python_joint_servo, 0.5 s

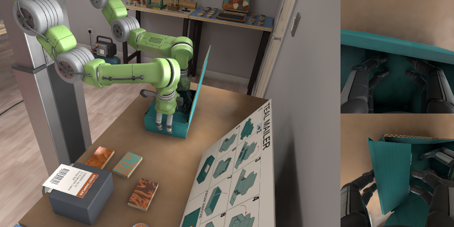R joints 2 5 21 79 157 135 40, 497 -102 69, -4 44 -90, -7 90 44, 73, tips 18 -51 147, 18 37 139, -18 35 136, -18 -55 147. L joints -20 -3 39 60 140 118 -5, 482 50 18, 0 0 -100, 97 25 0, 40, tips 18 28 147, 18 -28 146, -18 -27 146, -18 28 146. Torso joints 828. Base. Camera 709 -793 593, -24 78 -58, 94 33 6
right.servo_j([0.034, 0.094, 0.359, 1.375, 2.734, 2.356, 0.703])
right.gripper.move(0.073)
right.move_thumb(0.018, -0.051, 0.147)
right.move_index(0.018, 0.037, 0.139)
right.move_middle(-0.018, 0.035, 0.136)
right.move_ring(-0.018, -0.055, 0.147)
left.servo_j([-0.354, -0.051, 0.682, 1.049, 2.440, 2.067, -0.093])
left.gripper.move(0.040)
left.move_thumb(0.018, 0.028, 0.147)
left.move_index(0.018, -0.028, 0.146)
left.move_middle(-0.018, -0.027, 0.146)
left.move_ring(-0.018, 0.028, 0.146)
torso.move(0.828)
base.move(0.000, 0.000, 0.000)

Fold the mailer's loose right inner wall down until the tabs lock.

right.servo_j([0.022, 0.099, 0.357, 1.374, 2.736, 2.348, 0.717])
right.gripper.move(0.000)
right.move_thumb(0.018, -0.011, 0.138)
right.move_index(0.018, -0.002, 0.123)
right.move_middle(-0.018, -0.001, 0.121)
right.move_ring(-0.018, 0.002, 0.133)
left.servo_j([-0.354, -0.052, 0.665, 1.045, 2.448, 2.047, -0.077])
left.gripper.move(0.048)
left.move_index(0.018, -0.035, 0.148)
left.move_middle(-0.018, -0.036, 0.148)
left.move_ring(-0.018, 0.035, 0.148)
